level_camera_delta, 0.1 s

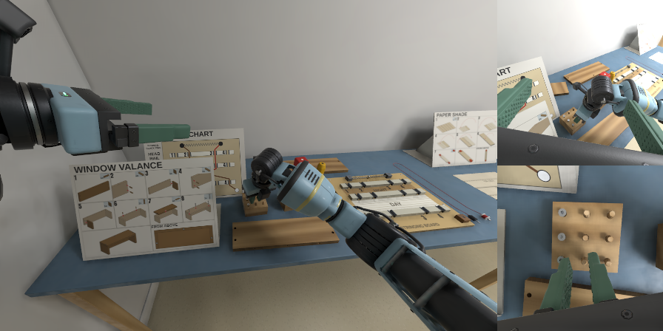R 26 463 443, -13 96 26, 91 1 41, 21. L -147 94 272, 59 29 75, 76 10 -64, 110. Base. Camera 545, 0 57 82, 100 0 0

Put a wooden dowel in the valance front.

R504511499501501500500 L500500500 B500500500
